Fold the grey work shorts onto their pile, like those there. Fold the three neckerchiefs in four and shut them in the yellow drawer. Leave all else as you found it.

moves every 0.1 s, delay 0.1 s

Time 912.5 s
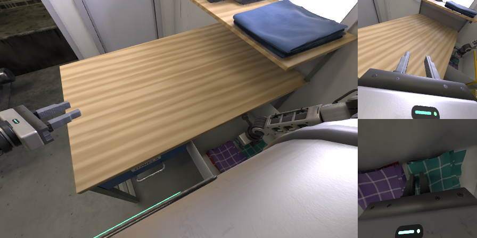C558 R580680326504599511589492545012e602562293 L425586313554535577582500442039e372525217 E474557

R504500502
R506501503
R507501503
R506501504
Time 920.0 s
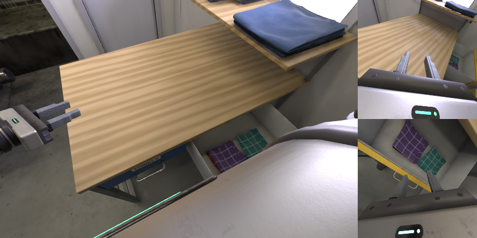C558 R587629283483591538518465592048e618511273 L425585313554535577582500442039e372525217 E474557

R510502479509484497500e498515518
R510504479508484496500e498519519
R513507477509484495500e497529523
R516512475509484494496e494543524
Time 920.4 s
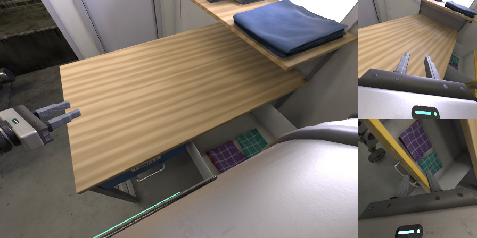C558 R590630275478587544498454589045e617516279 L425585313554535577582500442039e372525217 E474557

R518517475509485494500
R517521478509485494500e491556511
R512525486509486495500e492550501
R507528493508489495500e494541493
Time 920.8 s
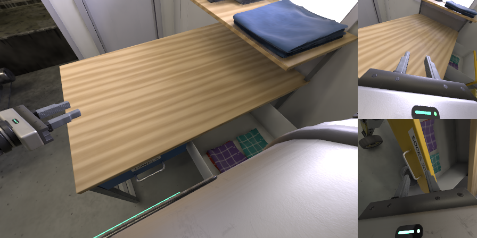C558 R598639264473582551472443577041e614542286 L425586313554535577582500442039e372525217 E474557

R502532502506493497500e495532491
R499533506504497498500e496526489
R498529508502499499500
R498521507
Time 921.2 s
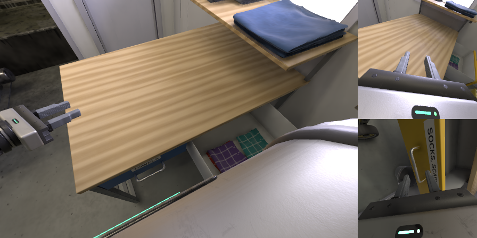C558 R598651266472579554465439571041e612551283 L425585313554535577582500442039e372525217 E474557

R499511505501500500500
hold
hold
R500500500
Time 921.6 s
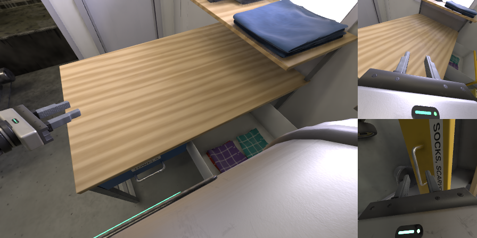C558 R598655267472579555465438570041e611556282 L425585314554535577582500442039e372525217 E474557

R499501501500500500493
R497506505
R495511509500500500494
R494514511
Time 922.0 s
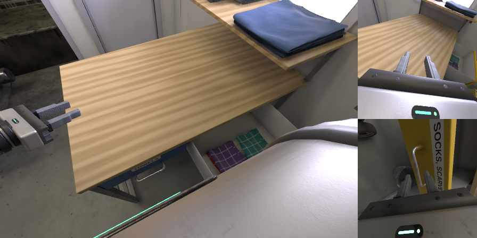C558 R597657269472579555465438570028e611556282 L425585314554535577582500442039e372525217 E474557

R494514511
R495515511
R495514510
R497509506
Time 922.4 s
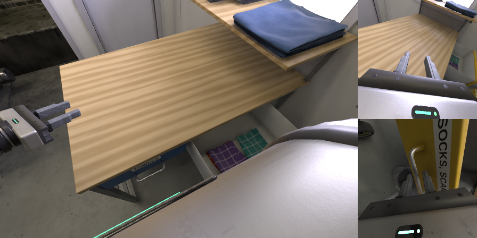C558 R594663273472579555465438570028e609559283 L425585313554535577582500442039e372525217 E474557

R499503502
hold
hold
R500500500500500500485
hold
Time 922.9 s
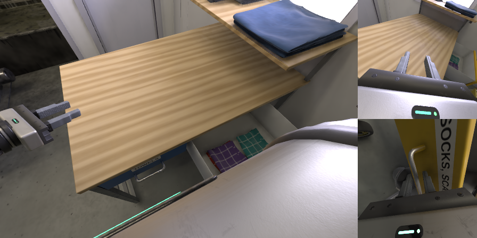C558 R594664274472579555465438570028e608560283 L425585313554535577582500442039e372525217 E474557

hold
hold
R500500500500500500487
hold
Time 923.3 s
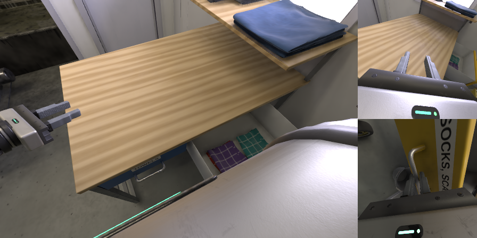C558 R594664274472579555465438570010e608560283 L425585313554535577582500442039e372525217 E474557

hold
R500499500499500500500
hold
hold
hold
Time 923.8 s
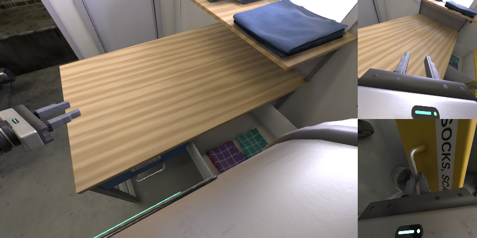C558 R594664274472579555464439570010e608560283 L425585313554535577582500442039e372525217 E474557

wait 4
R498498503
R496498507501501501500
R493498513
R489498520503500502500
R485498528505500503500
